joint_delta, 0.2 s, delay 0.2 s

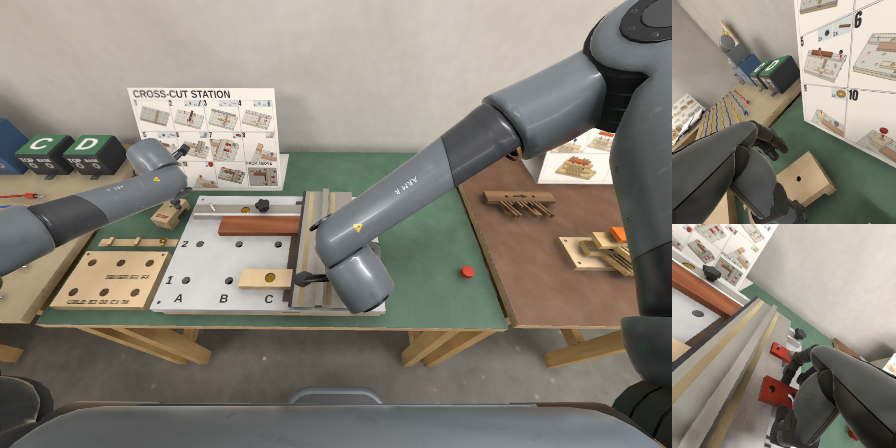R joints 106 38 -111 127 -125 75 -47, 383 -40 102, 0 -1 -100, 98 -20 1, 14, tips 17 25 108, 26 66 109, 6 45 64, -13 42 57. L joints 48 67 -68 80 44 -75 110, 626 498 64, 1 1 -100, -28 -96 -1, 70, tips 17 -3 123, 27 -90 125, 6 -90 125, -16 -91 121. Torso joints 697. Base. Head 0 53. Camera 125 0 624, 60 0 -80, 0 -100 0

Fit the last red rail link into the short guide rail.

R490486497499485526541486t501504498i499494497m500500500r500500500 L500500500500500500500499t500499500i500500500m500499500r500500500 B500500500 E501500
